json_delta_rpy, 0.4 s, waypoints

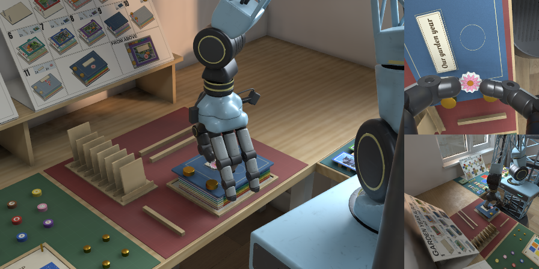R 448 72 75, 0 1 -100, -99 15 0, 22, tips 0 -25 158, 30 97 175, 0 20 160, -30 104 173. Camera -335 735 747, 68 -54 -50, -62 -78 0

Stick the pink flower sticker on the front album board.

{"arm": {"position": {"x": -7.5, "y": -53.7, "z": -18.1}, "rotation": {"roll": -0.4, "pitch": 0.1, "yaw": -0.1}, "grip": 0.05, "thumb": {"thumb_x": 0.0, "thumb_y": 3.1, "thumb_z": -1.6}, "index": {"index_x": 0.0, "index_y": -2.4, "index_z": 0.8}, "middle": {"middle_x": 0.0, "middle_y": -5.5, "middle_z": -2.6}, "ring": {"ring_x": 0.0, "ring_y": -6.8, "ring_z": 2.6}}}
